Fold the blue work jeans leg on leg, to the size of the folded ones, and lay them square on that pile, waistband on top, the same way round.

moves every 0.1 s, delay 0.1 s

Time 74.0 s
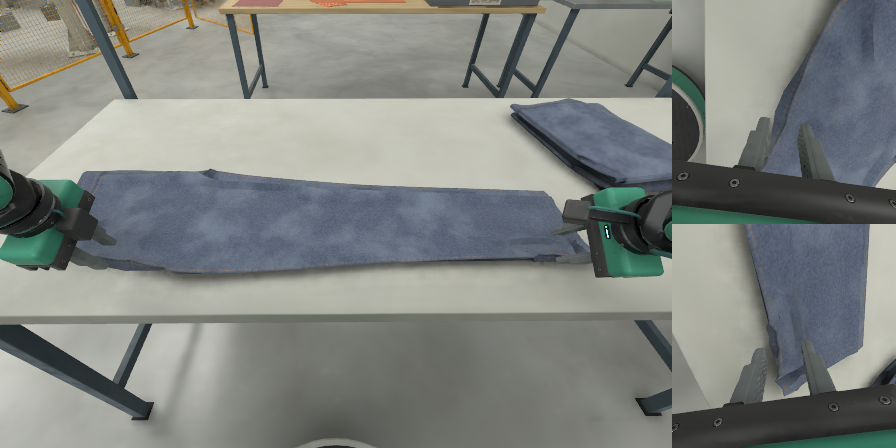C547 R592601330501587549501451587036e661561243 L407600329500596528500472596030e337557253 E500546

R505480500486506502500 L500481499490500500500
R505479502487507503503e496487520 L501481500492500500500
R506478503489508503500 L501480501493500500500
R507478504490510502500 L500480503494500500500
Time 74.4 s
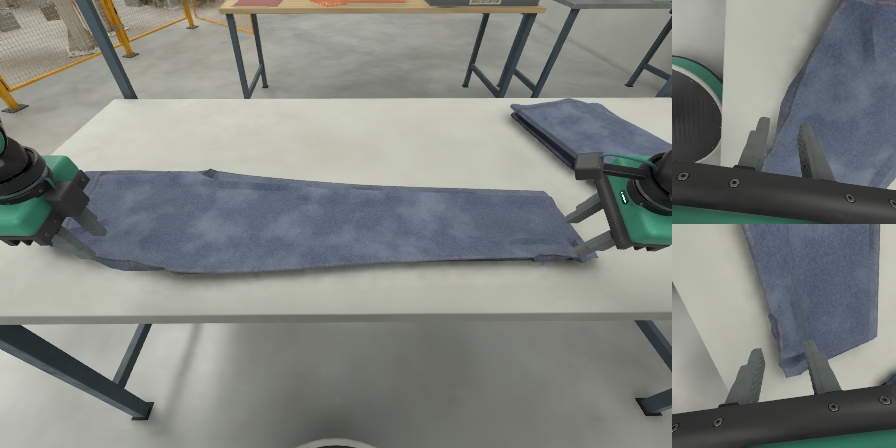C547 R594593330500595531509469595042e660558251 L407593329500599513500487599030e339553259 E500546

R507481505491510502500 L500482504496500500500
R505482506492508501503 L501484504497500500500
R504486505494506501500 L501487503498500500500
R503490503496504501500 L500491503
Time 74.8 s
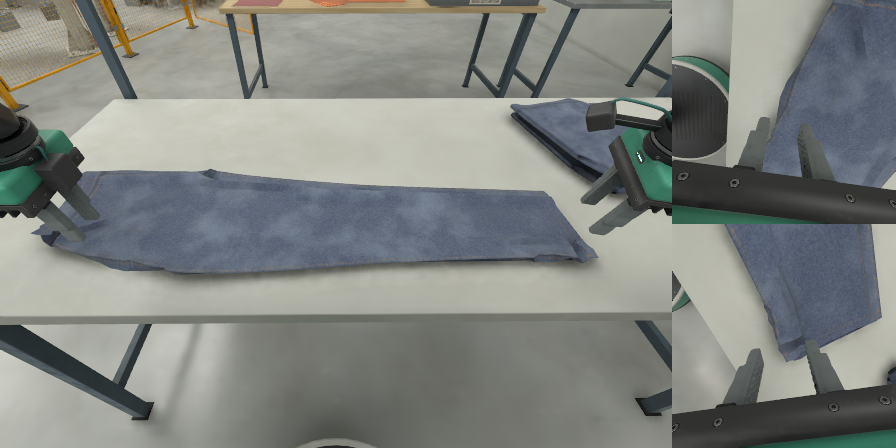C547 R596585333501598518522482596045e658553258 L407586330500600507501493600030e341549264 E500546

R502495501499503500500
hold
R500499499
L500499499
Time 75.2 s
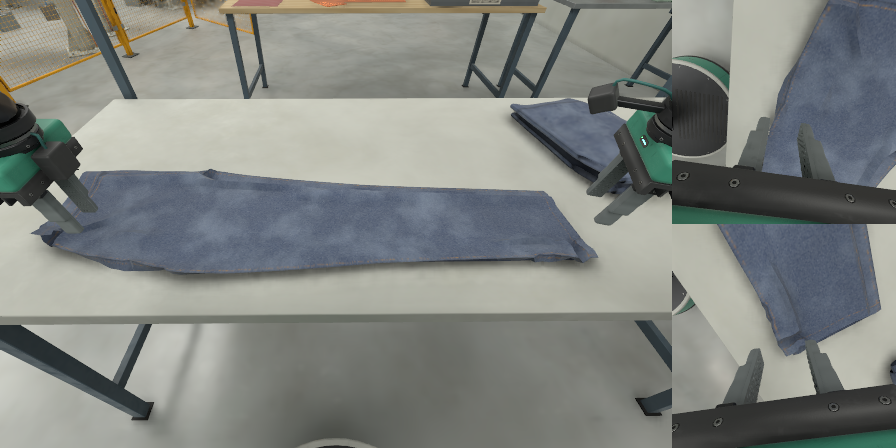C547 R597583334501599515527486595045e657552260 L407584331500600506501494600030e341548265 E500546

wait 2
R501499499 B500501500
R502499499 B500502500
R502499498 B501503500
R503499498 B501503500
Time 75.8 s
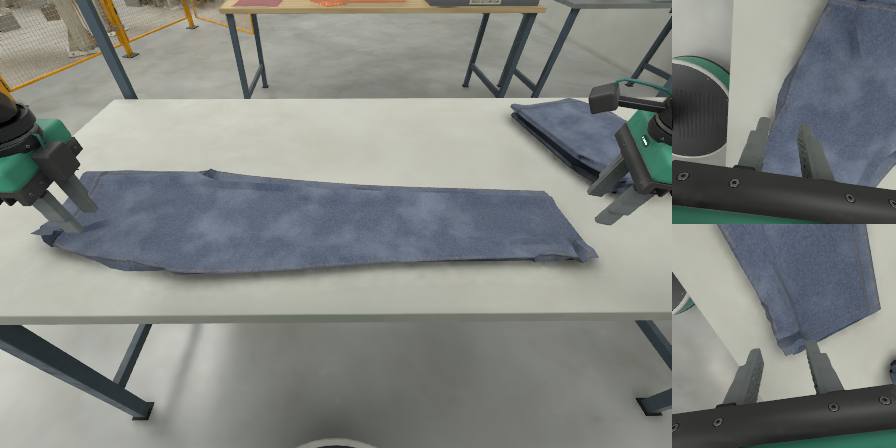C547 R598583334501599515527486595045e657552260 L407583331500600506501494600030e341548266 E500546

R504500498 B501504500
R505499498 B501504500
R505499498 B501505500
R505499498 B501506500
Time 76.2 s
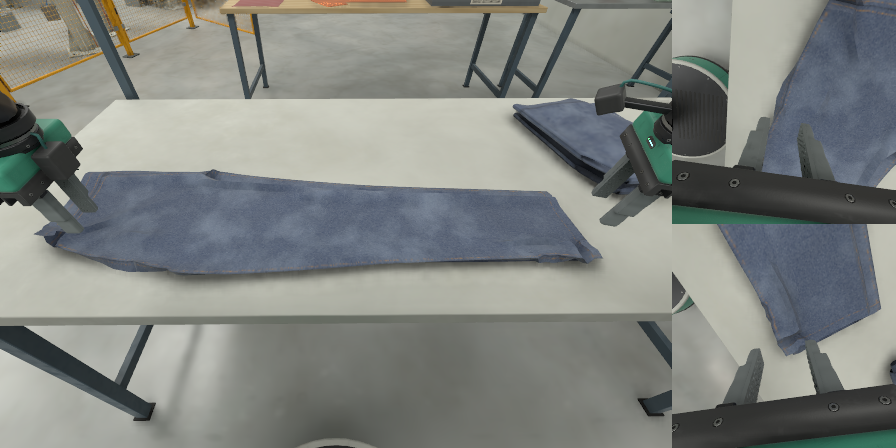C547 R599583333501599515527486595045e658553258 L407584331500600506501494600030e341548266 E500546

R506499498 B501507500
R507499498 B502507500
R508499498 B502508500
R509500497 B502509500
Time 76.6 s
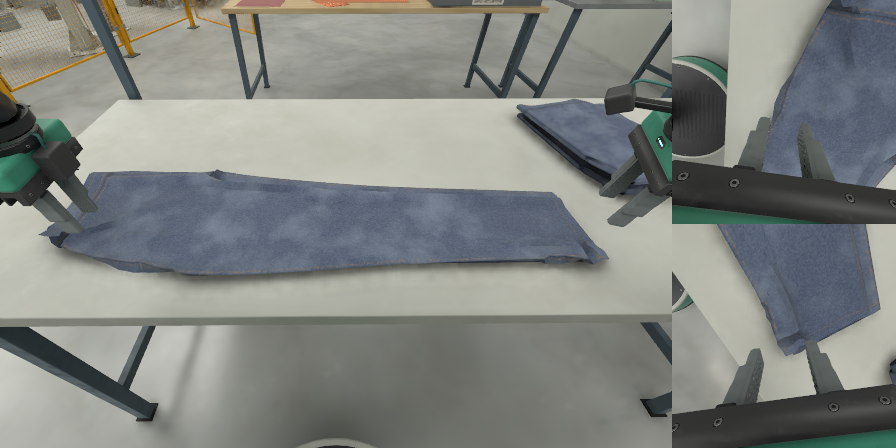C547 R602582333501599515527485595045e658554256 L407584331500600506501494600030e341548266 E500546

R509499497 B502509500
R509499496 B502510499
R510499497 B502510499
R511499497 B502511500
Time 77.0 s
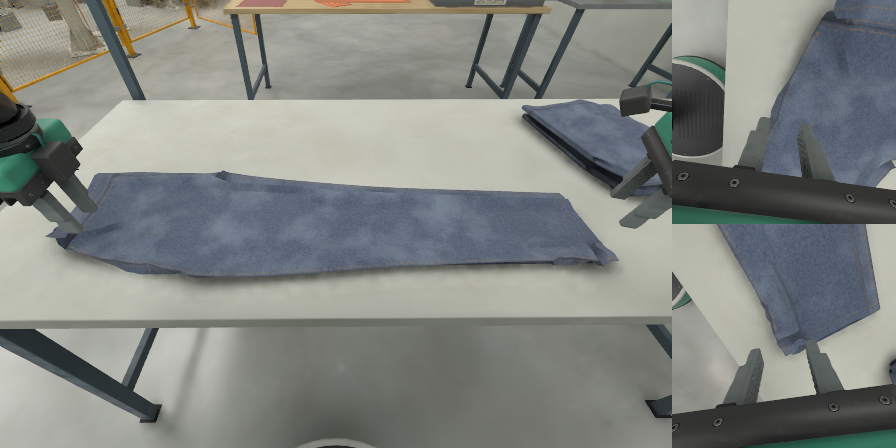C547 R606582332501599515527485595045e659555253 L407584331500600506501494600030e341548266 E500546

R512499497 B502511500
R512500497 B503512500
R512499496 B503513500
R513499496 B503514500
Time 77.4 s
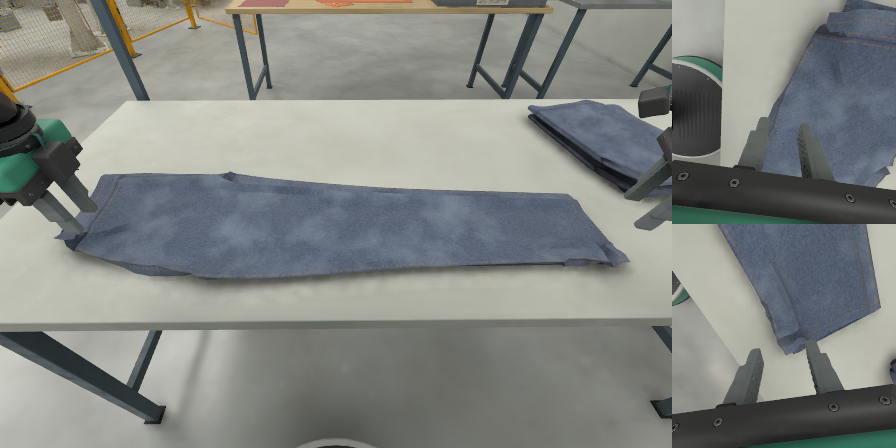C547 R611583331501599515527485595045e660556250 L407584331500600506501494600030e341548266 E500546

R513499496 B503514500
R514499496 B503514500
R515499496 B503514500
R515499496 B503514499
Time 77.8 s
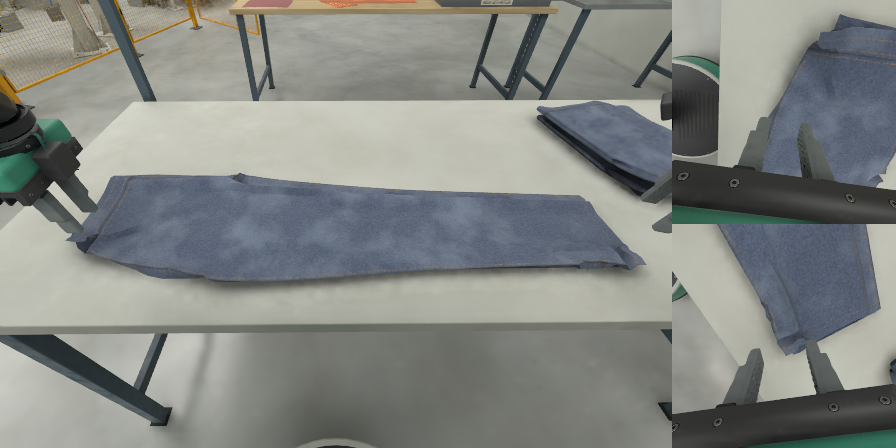C547 R616583329501599515526486595045e660558246 L407584331500600506501494600030e341548266 E500546

R515499496 B503515499
R515499496 B503516500
R515499495 B503516500
R516499496 B504516500
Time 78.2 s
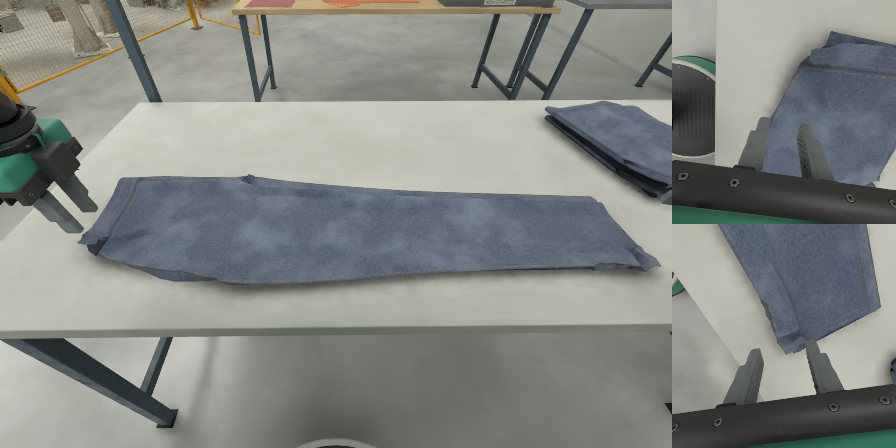C547 R622583328501599515526486595045e660560242 L407583331500600506501494600030e341548266 E500546

R517499496 B504517500
R517499496 B504517500
R516499495 B503517499
R517499495 B504517500
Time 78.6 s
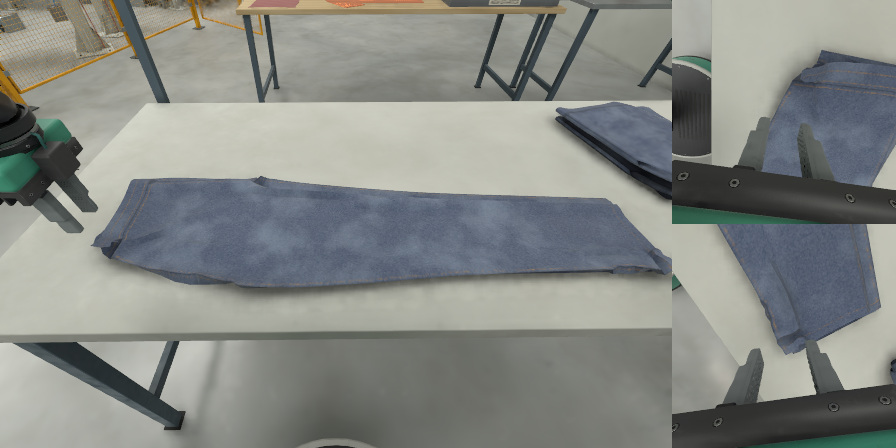C547 R629583327501599515527486595045e661561238 L407584331500600506501494600030e341548266 E500546

R517499495 B504518500
R517499496 B504518500
R517499496 B503518499
R518499495 B504518500
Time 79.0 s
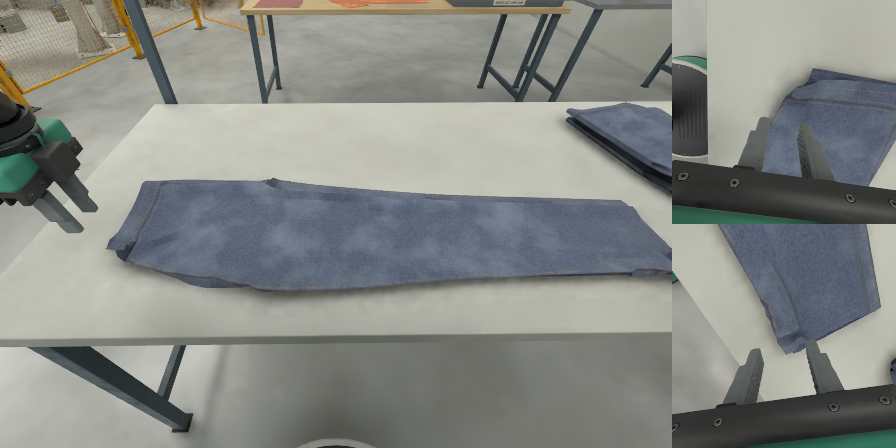C547 R638582325501599515527486595045e660563234 L407584331500600506501494600030e340548266 E500546

R518499495 B504518500
R517499496 B504517500
R518499495 B504518499
R518499494e499505496 B504518499
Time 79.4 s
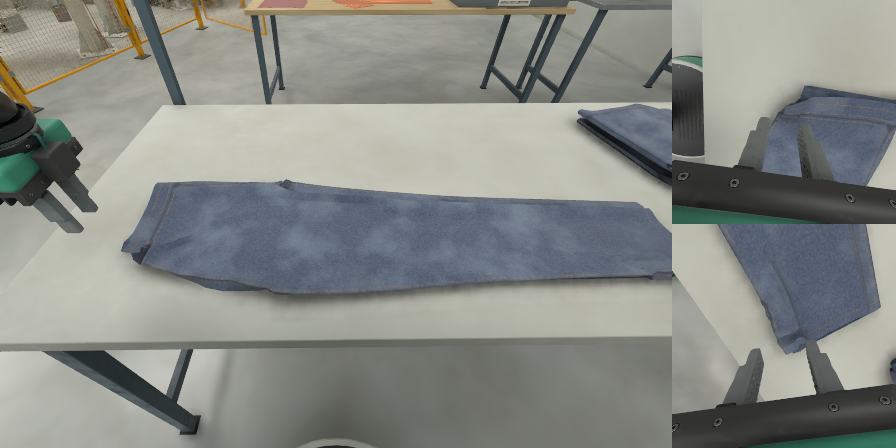C547 R644583323501599515526486595045e661563231 L407584331500600506501494600030e341548266 E500546

R517499495e500506497 Le501497501 B503518500
R517499496 B503518500
R518498495 B504518500
R517500495 B504518500
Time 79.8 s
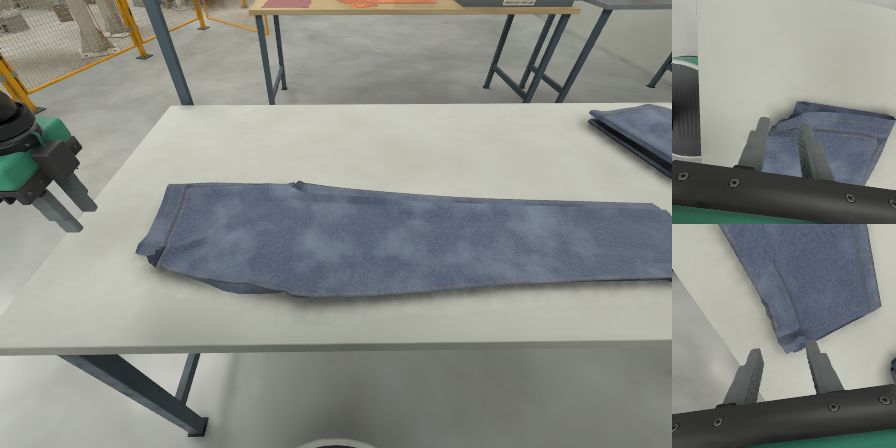C547 R652582322501599515526486595045e661565229 L407583332500600506501494600030e341548265 E500546

R516499496 B504517500
R517499495 B504517499
R517498495 B504517500
R517499496 B503517500
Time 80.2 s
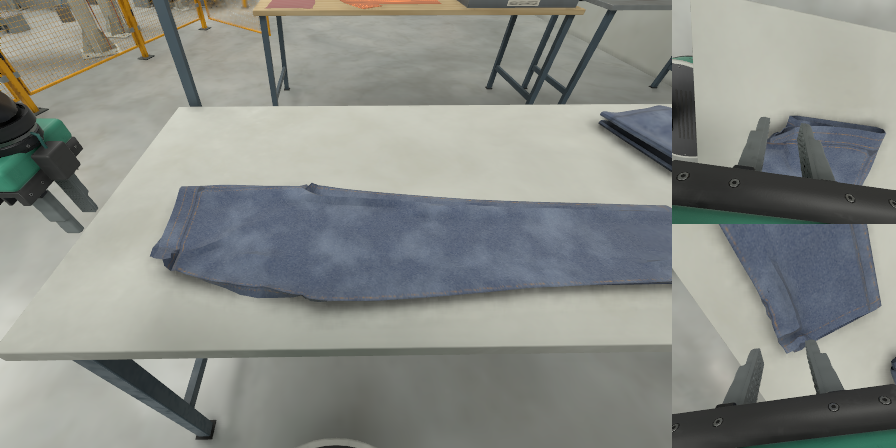C547 R659582320501599515527486595045e661566227 L407583332500600506501494600030e341548266 E500546

R515499496 B503516500
R515499495 B503516499
R516499496 B504516500
R515499496 B504516500
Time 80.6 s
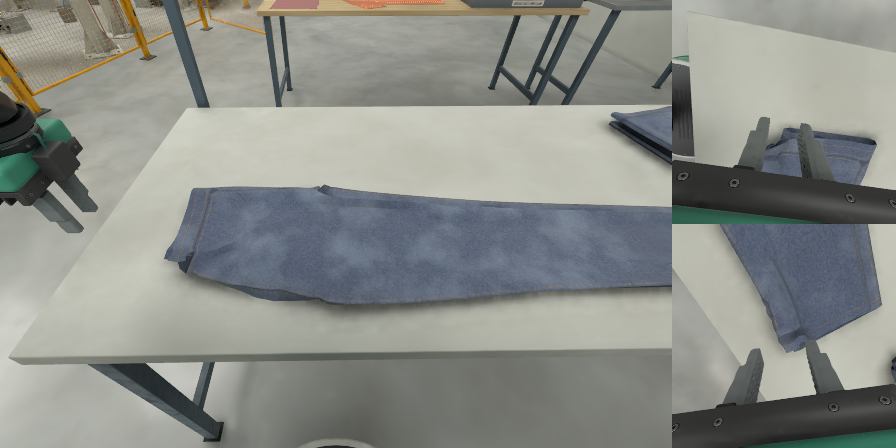C547 R667583318501599514527486595045e659566226 L407583332500600506501494600030e340548266 E500546

R514499496 B503515500
R514499496 B503515499
R514498496 B503514500
R514499496 B503514500
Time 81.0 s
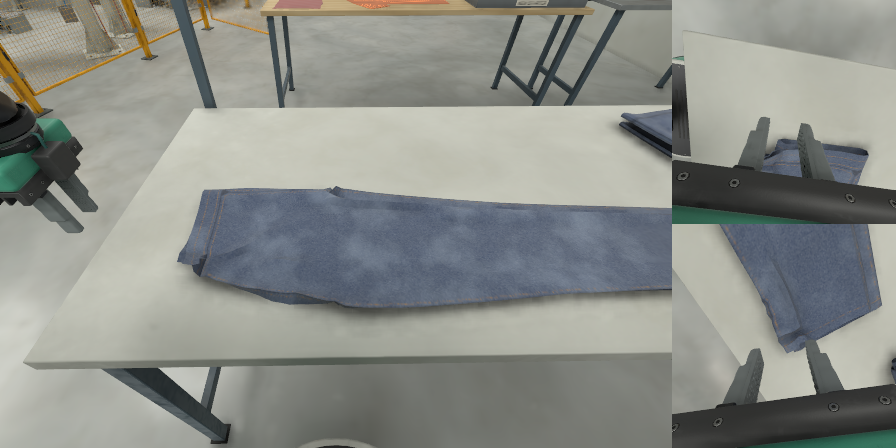C547 R672582317501599515527486595045e660566226 L407583332500600506501494600030e341548266 E500546

R513499496 B503513500
R513499496 B503513500
R511499497 B503512500
R511499497 B502512500
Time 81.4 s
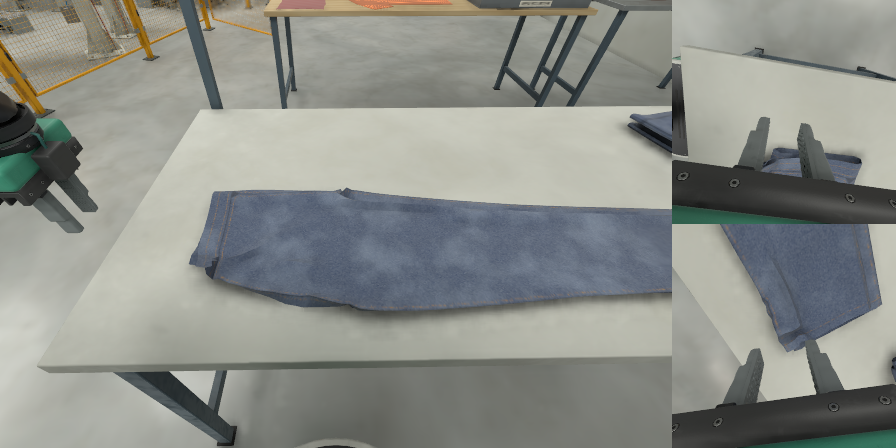C547 R678582316501599514527486595045e660566225 L407583332500600506501494600030e341548266 E500546

R510499496 B502512499
R510499496 B502511500
R510498497 B502510500
R509499498 B502509500
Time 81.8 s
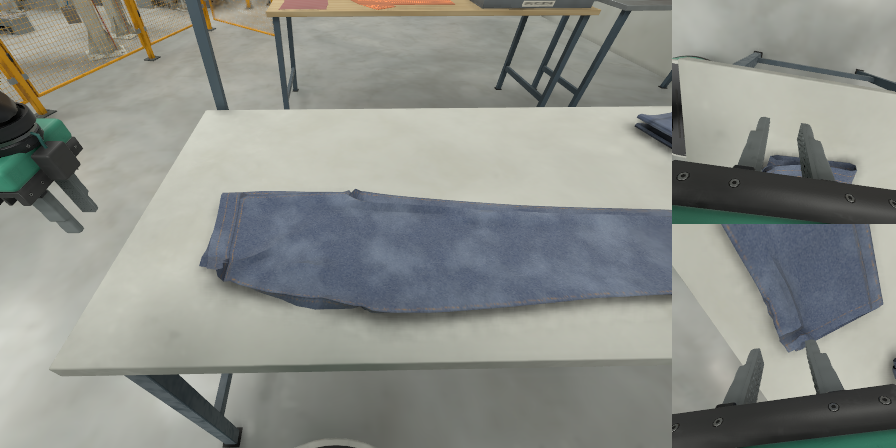C547 R682583314501599514527486595045e660566225 L407583332500600506501494600030e341548266 E500546

R509499497 B502509499
R508499497 B502509500
R507499498 B502508500
R506499498 B502507500
